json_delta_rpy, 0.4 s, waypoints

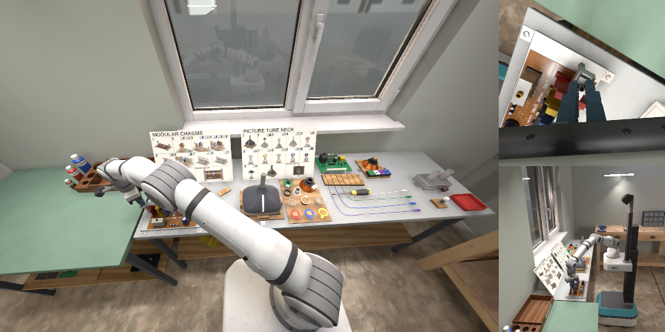R 439 619 104, 1 0 -100, 82 57 0, 8. Base. Camera 4 145 771, 69 -4 -72, -5 -100 0

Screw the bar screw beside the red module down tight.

{"arm": {"position": {"x": -0.1, "y": 0.9, "z": -0.3}, "rotation": {"roll": 0.5, "pitch": 0.3, "yaw": -53.3}, "grip": 0.00}}
